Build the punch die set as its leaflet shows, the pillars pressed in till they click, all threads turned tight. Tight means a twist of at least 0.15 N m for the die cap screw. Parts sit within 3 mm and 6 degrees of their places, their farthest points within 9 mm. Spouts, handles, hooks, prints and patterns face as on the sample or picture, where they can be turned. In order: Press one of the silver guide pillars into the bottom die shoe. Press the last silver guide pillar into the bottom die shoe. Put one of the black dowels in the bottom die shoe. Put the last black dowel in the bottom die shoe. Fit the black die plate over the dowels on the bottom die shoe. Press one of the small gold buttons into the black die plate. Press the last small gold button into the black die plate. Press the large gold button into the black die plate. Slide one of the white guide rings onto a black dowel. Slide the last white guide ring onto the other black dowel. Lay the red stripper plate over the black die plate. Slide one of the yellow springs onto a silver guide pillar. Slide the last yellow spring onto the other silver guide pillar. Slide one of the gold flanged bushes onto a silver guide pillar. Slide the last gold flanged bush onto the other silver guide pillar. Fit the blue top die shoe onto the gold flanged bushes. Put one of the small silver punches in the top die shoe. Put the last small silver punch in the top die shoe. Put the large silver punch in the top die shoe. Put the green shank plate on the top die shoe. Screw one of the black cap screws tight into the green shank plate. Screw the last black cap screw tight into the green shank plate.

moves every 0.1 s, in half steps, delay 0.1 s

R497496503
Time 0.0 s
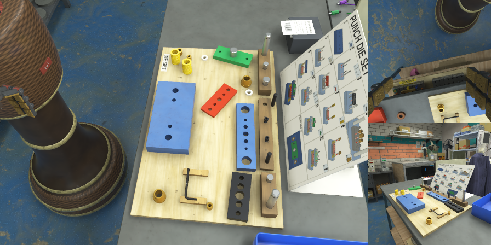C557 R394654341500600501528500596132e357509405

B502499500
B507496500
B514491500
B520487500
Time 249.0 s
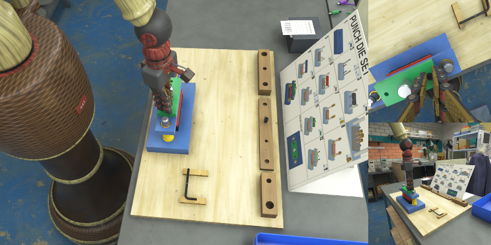C557 R476687387500600500436500423010e425526397

R497496497500622500500
R497496497500622500500
R497496497501620499500
R497496497501620499500
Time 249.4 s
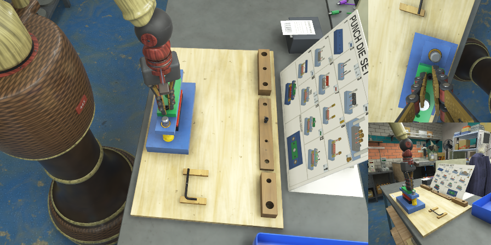C557 R476687387500600500400500502010e425526397

R497496497500622500500
R497496497500622500500
R497496497501620499500
R496496498501620499500
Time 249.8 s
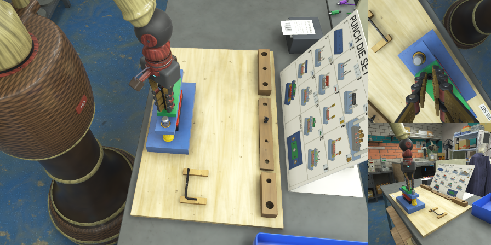C557 R476687386500600500438500579010e425526397

R496496498500622500500
R496496498500622500500
R496496498500620500500
R496496498500620500500
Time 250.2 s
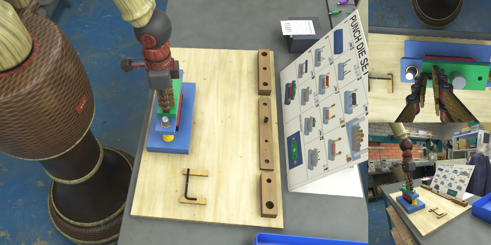C557 R476687386500600500522500597010e425526397

R496496498501620499500
R497496500501622499500
R497496500500622500500
R497496500500620500500
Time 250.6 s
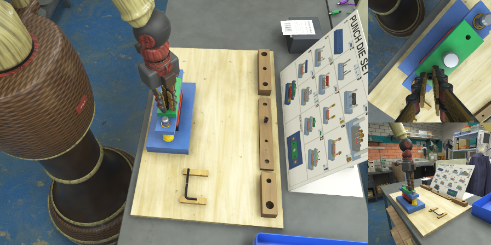C557 R476687386500600500590500544010e425526397

R497496500500620500500
R497496500501622499500
R497496500501622499500
R497496500501622499500
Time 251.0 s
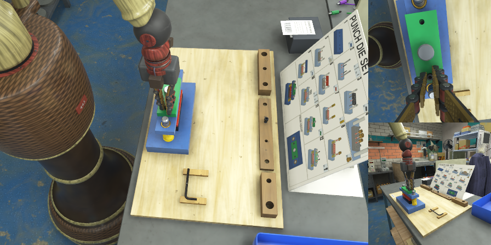C557 R475688387500600500591500458010e425526397

R499496499500620500500
R499496499501620501500
R499496499501614499510
R499496499501572499500
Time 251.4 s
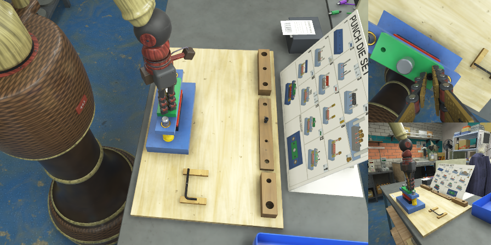C557 R476688387500600500525500403010e425526397

R499496499500526500500
R497496500500504500500
hold
hold
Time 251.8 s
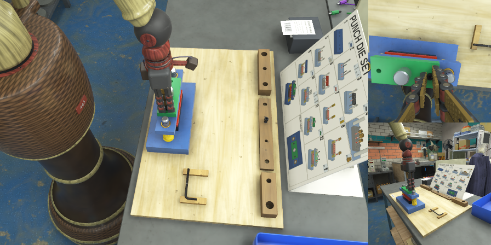C557 R476687387500600500504500400014e425526397

hold
hold
R497496497500492500500
R497488497500452500500
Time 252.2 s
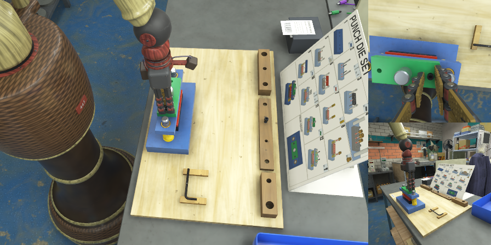C557 R476687387500600500505500400020e425526397

R496482498500408500500
R496482498500386500500
R496488498500380500500
R496492498500380500500
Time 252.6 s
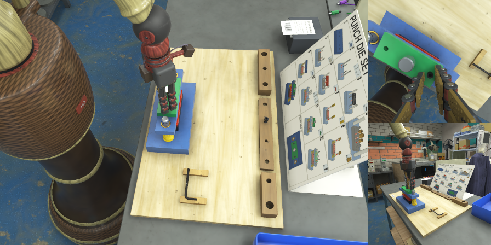C557 R476685387500600500565500424020e424524398

R497496497500380500500
R497496497500380500500
R497498497500380500500
R497498497499380499500
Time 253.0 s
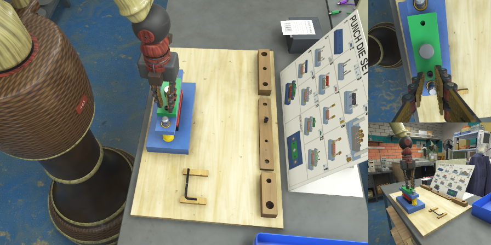C557 R476684386500600500600500502020e423524397

R497498497499380499500
R499496499499380501500
R499498499499382501500
R499502499500382500500
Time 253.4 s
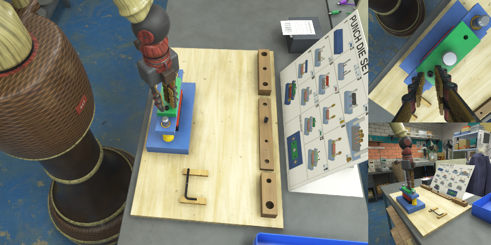C557 R476684386500600500562500579020e424524397

R499508499500380500500
R499510499500380500500
R499508499500380500479
R499504499499380499500
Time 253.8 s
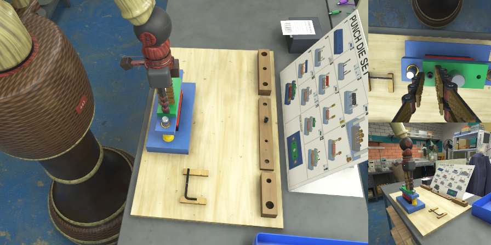C557 R476687386500600500479500598020e425526397

R497500500499388499500
R494498500500430500500
R496498498500474500500
hold
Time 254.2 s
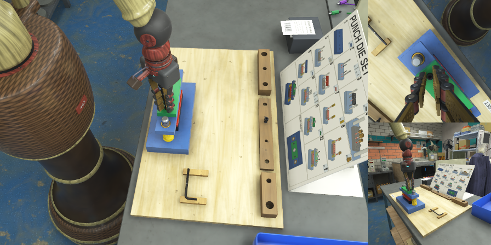C557 R476687386500600500425500566011e426526397

hold
hold
hold
R497498497500544500500
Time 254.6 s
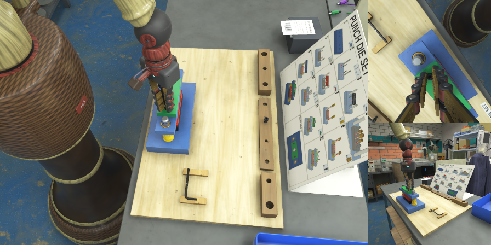C557 R476687386500600500424500565010e426526397

R497498497500588500500
R497498497500608500500
R496498498501608499500
R496498498501608499500
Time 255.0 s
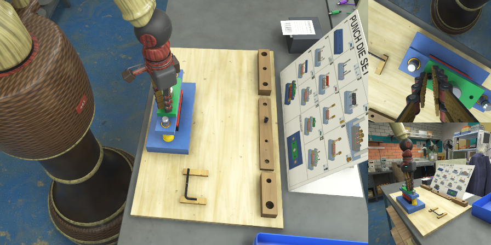C557 R476687386500600500476500597010e426526397

R496498498500608500500
R496498498500608500500
R496498498501608499500
R496498498501608499500
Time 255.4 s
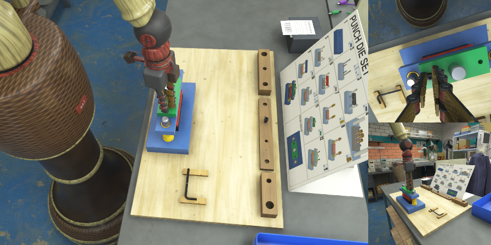C557 R476687386500600500552500585010e426526397

R497498500500608500500
R497498500500608500500
R497498500501602499500
R497498500501566499500
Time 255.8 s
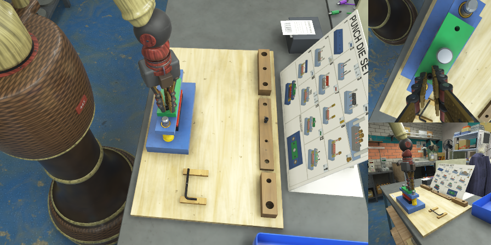C557 R475687386500600500597500523009e426526397

hold
hold
hold
R499498499500514500500
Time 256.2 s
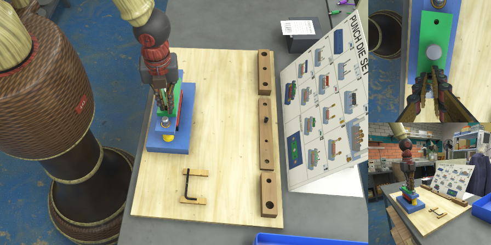C557 R475687387500600500600500504008e425526397

R499498499500526500500
R499498499500520500500
hold
hold
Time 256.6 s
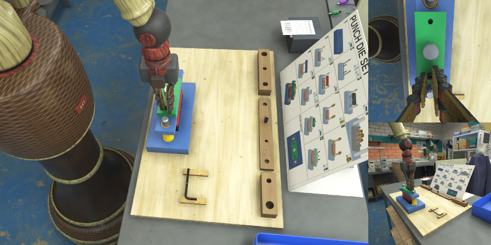C557 R475687387500600500600500493008e426526397

R497500497501502499513
hold
R497500497500502500500
hold
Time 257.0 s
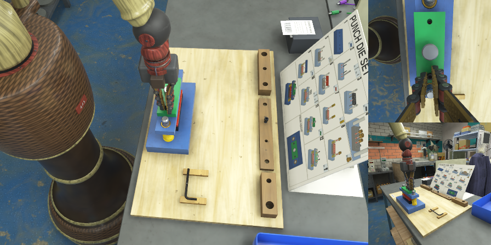C557 R475687387500600500600500492009e425526397

hold
hold
R497498497
R497494497
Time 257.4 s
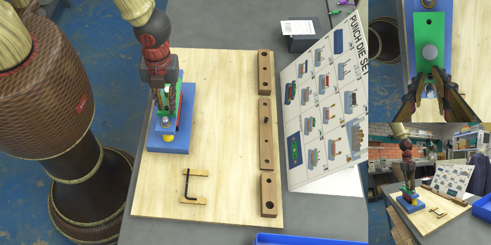C557 R476687387500600500600500492021e426526397

R497490497
R497486497
R497486500
hold
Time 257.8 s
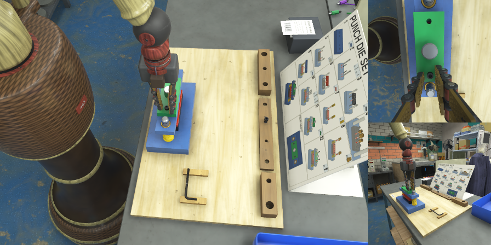C557 R475686386500600500600500492022e424524397

hold
hold
hold
R503478497
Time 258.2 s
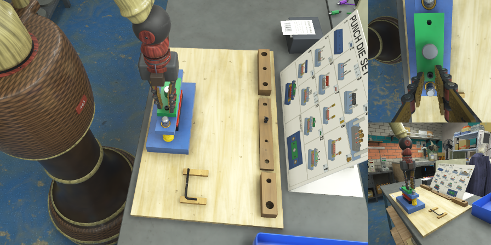C557 R476685387500600500600500492022e424524397

R516464499500494500500
R551476502500462500500
R585504504500426500507
R613526505500404500500
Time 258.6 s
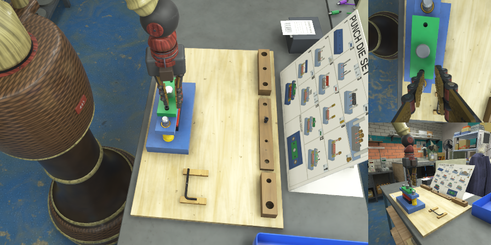C557 R486682387500600500598500519022e428526398

R620536507500396500500
R617538507500394500500
R614536507500394497500
R614534507500394497500
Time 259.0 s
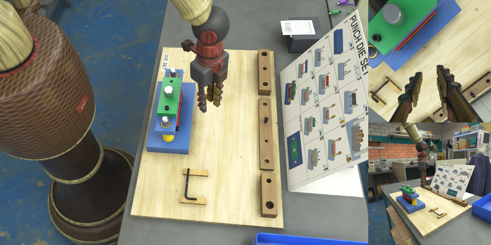C557 R512691389499600500557501582029e446539398

R614534507500394497500
R619536506500394497500
R617538507500394497500
R609540506500400497500
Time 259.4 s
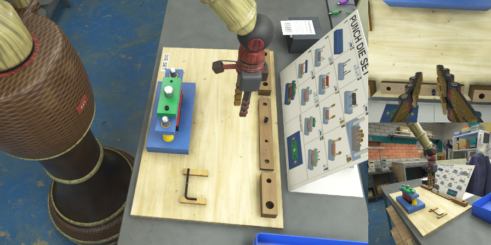C557 R537699390498600500482500598029e461558399

R595540506500412497500
R559540503502446496500
R524534500
R503518497
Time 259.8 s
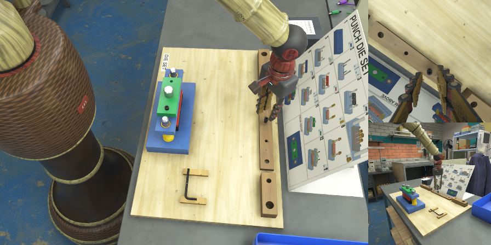C557 R552709391499600500444499583029e469573399

hold
R496496498499500499500
hold
Re500522500
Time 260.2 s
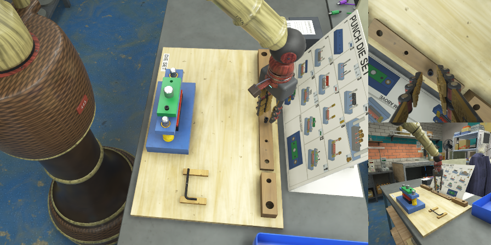C557 R552710391500600500444500583029e469573399

R499496499
hold
hold
hold
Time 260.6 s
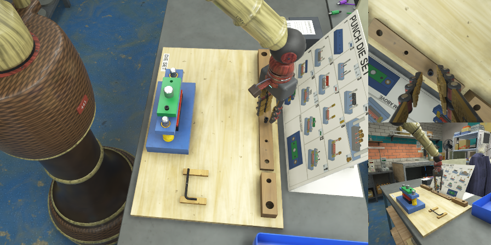C557 R552709391500600500444500583029e469574399

hold
R497494500
hold
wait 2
R497510497
